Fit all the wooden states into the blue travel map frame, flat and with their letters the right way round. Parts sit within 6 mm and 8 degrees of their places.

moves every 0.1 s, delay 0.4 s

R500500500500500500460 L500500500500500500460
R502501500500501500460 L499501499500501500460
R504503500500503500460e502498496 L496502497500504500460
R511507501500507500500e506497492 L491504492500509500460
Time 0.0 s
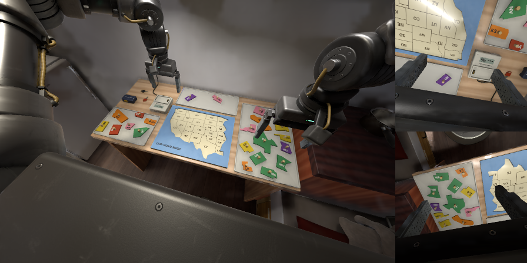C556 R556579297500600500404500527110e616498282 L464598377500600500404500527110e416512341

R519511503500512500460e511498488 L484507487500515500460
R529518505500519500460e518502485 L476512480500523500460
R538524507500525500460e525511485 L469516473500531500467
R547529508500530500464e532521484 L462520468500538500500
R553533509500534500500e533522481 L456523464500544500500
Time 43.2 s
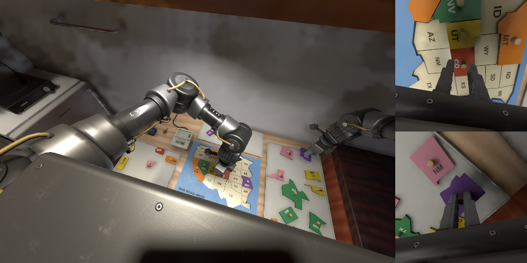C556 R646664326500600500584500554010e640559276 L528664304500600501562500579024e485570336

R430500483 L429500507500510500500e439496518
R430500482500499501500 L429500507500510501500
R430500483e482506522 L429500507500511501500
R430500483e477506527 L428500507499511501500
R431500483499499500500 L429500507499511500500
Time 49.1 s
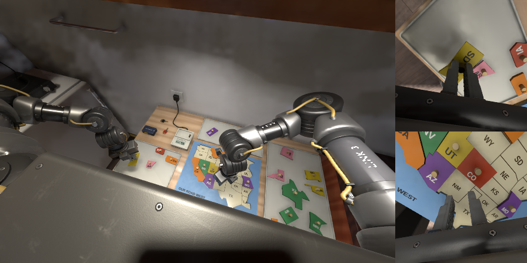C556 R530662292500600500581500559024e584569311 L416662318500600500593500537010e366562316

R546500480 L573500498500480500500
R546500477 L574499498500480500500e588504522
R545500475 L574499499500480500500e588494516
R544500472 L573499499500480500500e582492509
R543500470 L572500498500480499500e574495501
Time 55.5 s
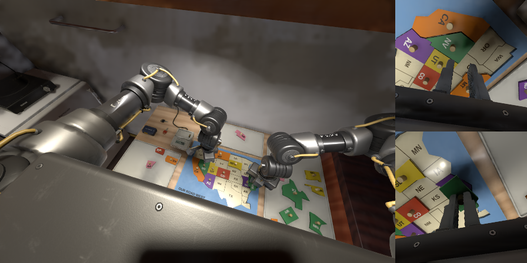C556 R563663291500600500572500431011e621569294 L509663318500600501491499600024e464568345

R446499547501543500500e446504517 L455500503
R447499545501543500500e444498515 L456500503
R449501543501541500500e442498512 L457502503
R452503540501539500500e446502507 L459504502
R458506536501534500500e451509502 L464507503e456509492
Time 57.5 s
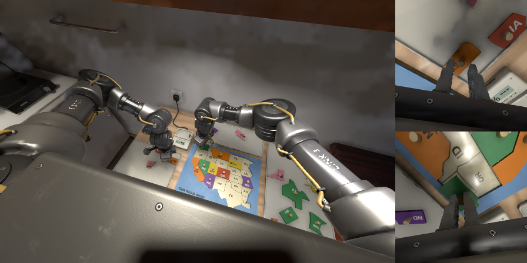C556 R507670339500600500431500428011e555574312 L462671322500600500491500600024e413572344

R500505501 L500506499
L500503500
hold
R500500500
hold
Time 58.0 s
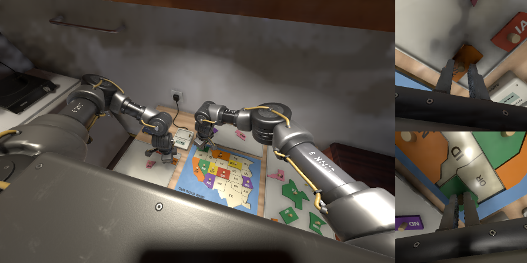C556 R507675339500600500431500428011e554577311 L462676322500600500491500600024e413576343

hold
R500500500500500500514 L500500499500500500476
hold
hold
hold
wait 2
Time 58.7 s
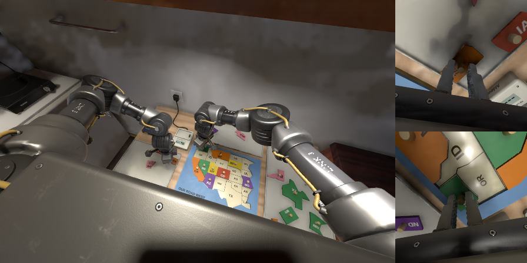C556 R507675340500600500431500428023e553578310 L462676322500600500491500600015e413577343

R500496500 L500495500
R500489500 L500488500
R502481499 L502479500500501500500
R506475498 L504473499500504500500
R513474496 L509473498500509500500
R524478494 L516477496500516500500e520481510
R536485490 L524484493500524501500
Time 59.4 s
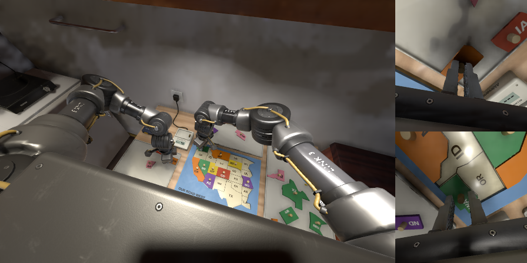C556 R507674340500600500431500428025e553577311 L462675322500600500491500600010e413575343

R548491487499500500500e552489500 L532490490500532501500
R559496484 L540495488500538501500
R568499482 L545498487500544500500
R572500480 L548499486499548500500
R573500479 L549500485500549500500
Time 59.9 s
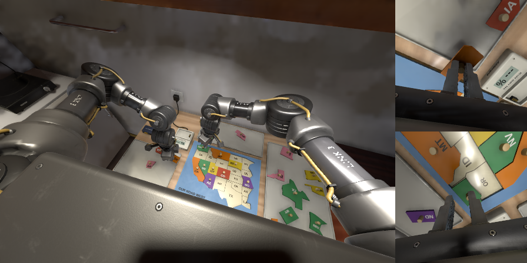C556 R515664337500600501431500428025e566571313 L468664320500600501511499599010e421568347

R574500479e567493474 L550500485500550500500e559498495
R574500479 L550500485500550499500e557495492
R574500480 L549499486500550499500e553496489
R574500479 L549499485500550499500e551496487
R573500480 L549500485500549500500
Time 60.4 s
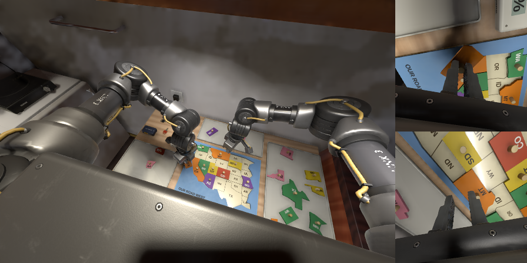C556 R546663329500600500431500428025e597569307 L488663314500600500573500568010e445568349

R573499480 L549500486500550500500
R574500480 L549500485500550500500
R574500479e541489452 L549499485500550499500
R574500479e536488452 L548500485500549499500
R574499480e530489454 L546501487500548499500e538501475
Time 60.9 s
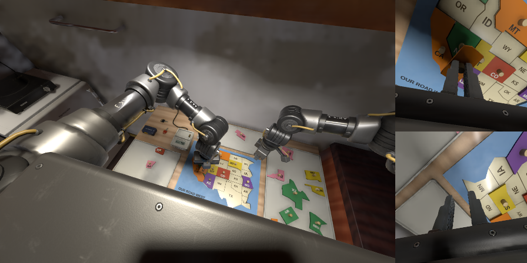C556 R581662320500600500431500428025e626564290 L512662307500600500600500493010e471566343

R572500481e525492457 L542504488500544499500e533506475
R570502481e520494461 L537506489500538499500e526514477
R563504483e515497469 L530509491500531499500e521514479
R556507485e510500476 L524511493500525500500e514518482
R546510487e506503484 L517511495500518500500e510516486
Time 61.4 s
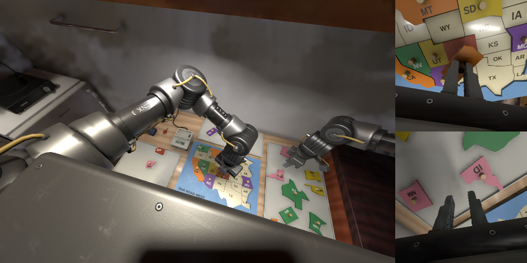C556 R616663310500600500431500428025e645560268 L535663301500600500563500423010e493564332

R536513489e503505490 L510509497500512499500e506513491
R525512493 L504505499501506499500e502507496
R516510496 L501502500
R508506498
hold
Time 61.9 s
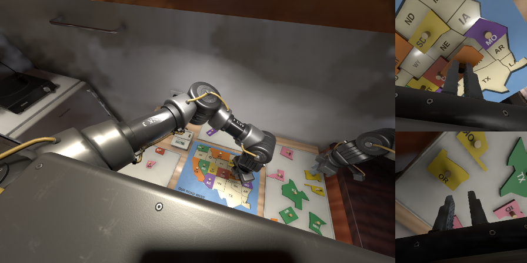C556 R646665302500600500431500428025e652559253 L549667296499600500519500402010e502571323

hold
hold
hold
hold
hold
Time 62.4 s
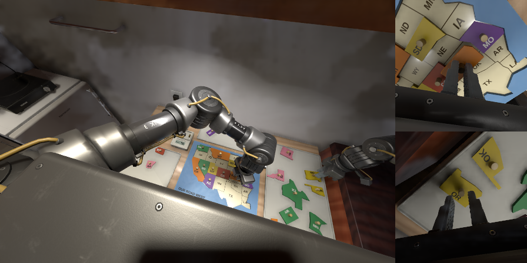C556 R653669300500600500431500428025e652561252 L550668296500600500514500401010e502572322

hold
R499504501 L500505499
R499508501 L500510499
R499511500 L500513499
R499510500 L500511500e498512497
R499510500 L500509499
R499509500 L499508500
R500508500 L499507500
R500506500 L500505500
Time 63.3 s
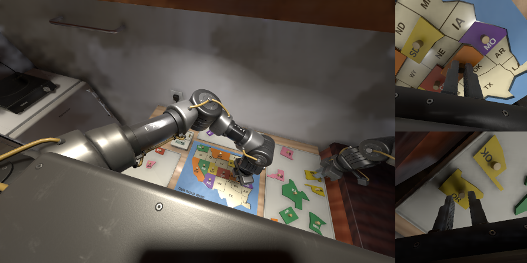C556 R653672300500600500431500428025e652562253 L550672296500600500514500401010e503574321

R500503500 L500503500
R500501500
hold
hold
R500500500500500500476 L499500500500500500514
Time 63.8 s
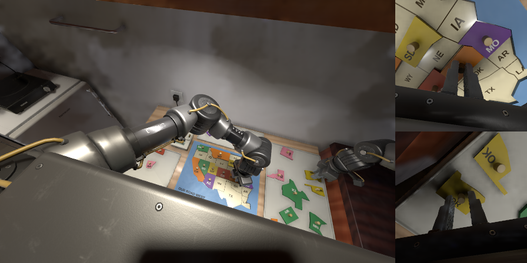C556 R653676300500600500431500428025e651565254 L550675296500600500514500401010e502578320

hold
hold
R499499500 L500500500
hold
hold
R500495500 L500494500
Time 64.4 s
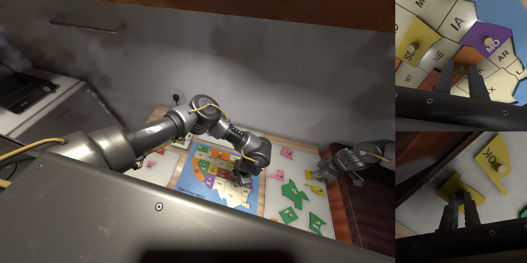C556 R653677300500600500431500428011e651565254 L550675296500600500514500401024e502578320

R500488500 L500482500
R498479500500499500500 L498469501
R494473500500497500500 L495460501
R486472502500492500500 L488460504
R476476505500486500500 L479466508e485473521
R463483508500479500500 L467476512e478474525
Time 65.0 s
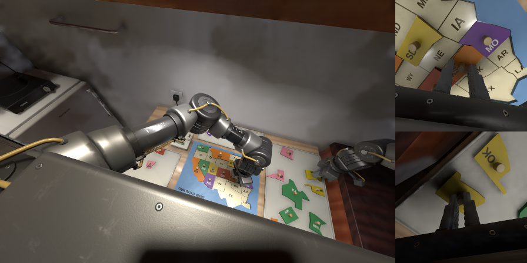C556 R653676300500600500431500428010e651564254 L550674296500600500514500401024e502577320

R451490510500473500500e494492519 L456486517
R439496512499466500500 L445494520
R431498514499461500500 L438498523e446502532
R426500515500458500500 L434500524499500501500e439504531
R424500515500457500500 L432500525
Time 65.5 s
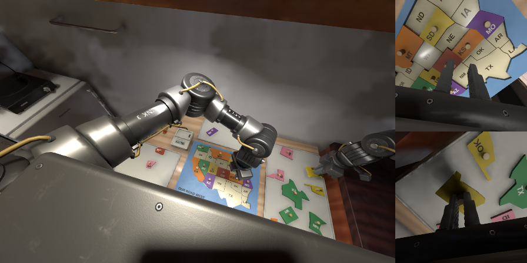C556 R645663302500600500444500417010e652558253 L543657298501600501514501401024e496564329

R424500515500457500500 L432500525
R425499515500457501500e462501552 L433500524
R425499515500457501500 L433501525
R425499515500457500500 L432500525
R424500515500457500500 L432500525
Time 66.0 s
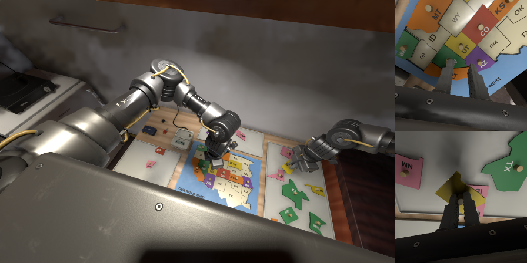C556 R613663308501600500504500400010e644557269 L515655309500600500514500401024e471563344

R424500515500457500500 L433500524
R424500515500457500500e436501542 L434500524e422492490
R424500514500457500500e431499538 L436500523e424489485
R425499515500458500500e430498532 L442500521
R425499515500458501500e428499526 L449500518
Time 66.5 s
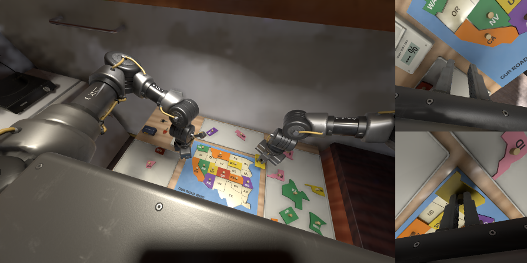C556 R577662315500600500568500427010e623559294 L483655321500600500514500401024e436561350

R426500515500457501500e428498520 L458500515
R430501514500459501500e429499514 L467499512
R435504512500462500500e433502508 L477500509
R443506511501467500500e445512502 L486500506
R454509509501473500500e457521498 L493500503
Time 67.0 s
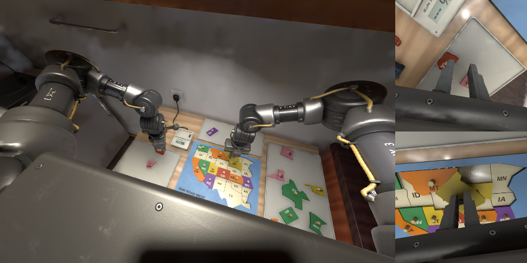C556 R541662322500600500599500489010e591559311 L454655331500600500514500401024e401557343

R464511508501479501500e468524496
R475511505500485501500e478521495
R484508503500490501500e486516496
R493505501500495500500e491510498
R497503500
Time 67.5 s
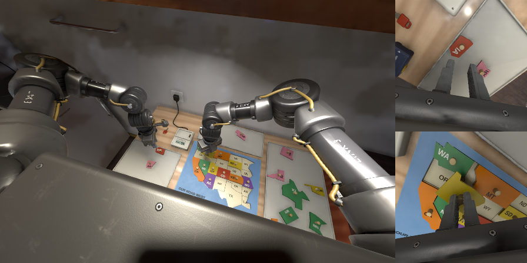C556 R514664328500600500590500544010e562563315 L443655335500600500514500401024e391556337

hold
hold
hold
hold
hold
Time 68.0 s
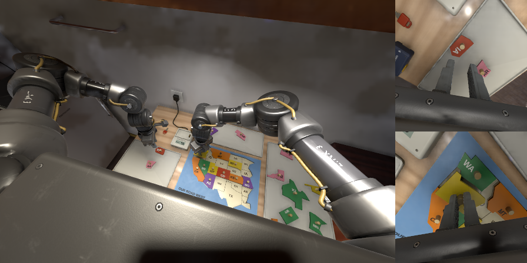C556 R504668329500600500580500560010e554569313 L443655335500600500514500401024e390556337

R501500500
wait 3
R499505499
R499510499
R499513499
R500511500
R501509500
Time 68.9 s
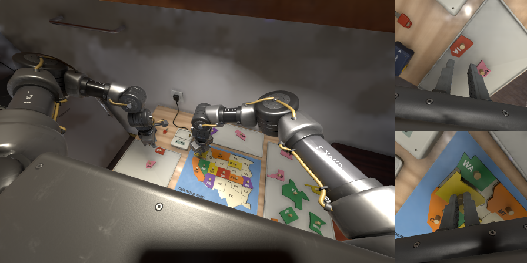C556 R504668329500600500580500560010e555569313 L443655335500600500514500401024e390556337

R501508500e501511497
R500506500e501512497
R500506499e501511497
Re499505499
hold
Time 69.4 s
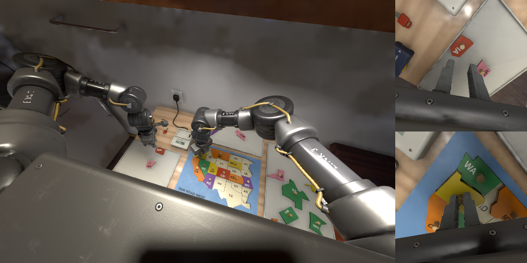C556 R504674329500600500580500560010e553572312 L443655335500600500514500401024e390556337

hold
R500500500500500500514
hold
hold
hold
R500496499
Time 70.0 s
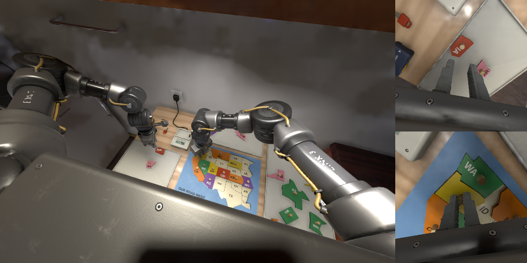C556 R504675329500600500580500560010e554576311 L443655335500600500514500401024e390556337

R500489499
R502481501
R505475503500499500500
R511474507500496500500
R520478510500493500500
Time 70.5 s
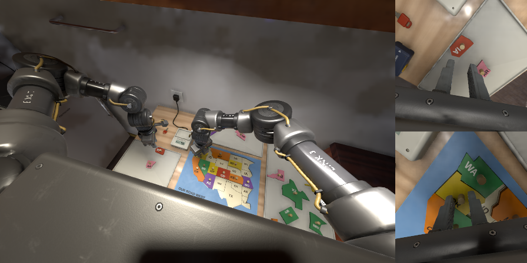C556 R504675329500600500580500560024e554576311 L443655335500600500514500401024e390556337

R531485516500490500500
R541491522500487500500
R551496527500484500500
R557498531500481500500
R562499533500479500500
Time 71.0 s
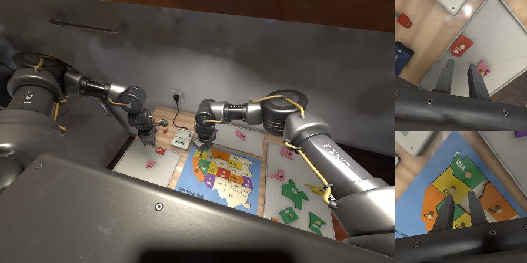C556 R509664332500600500576500565024e559568314 L443655335500600500514500401024e390556337

R563499534500479500500
R563500534500479500500
R560502532500480500500
R555504529500482500500
R548507526500484500500
